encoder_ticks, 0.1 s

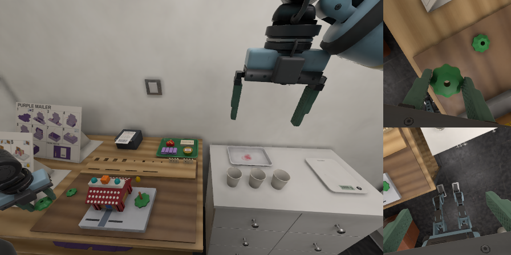R joints 127 18 -72 85 -69 115 -105, 426 -73 442, 0 0 -100, 0 -100 0, 110. L joints 89 104 -90 117 76 -71 74, 296 573 105, 10 15 -98, 85 -53 1, 45. Torso joints 487. Base. Camera 140 19 580, 82 18 -54, 21 -98 0
3491,2256,1228,3016,1260,3358,853,110,3066,3230,1021,3378,2913,1235,2894,45,487,0,0,2048

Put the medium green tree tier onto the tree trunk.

3491,2256,1228,3015,1259,3358,852,110,3089,3227,1104,3407,2957,1124,2938,39,487,0,0,2048
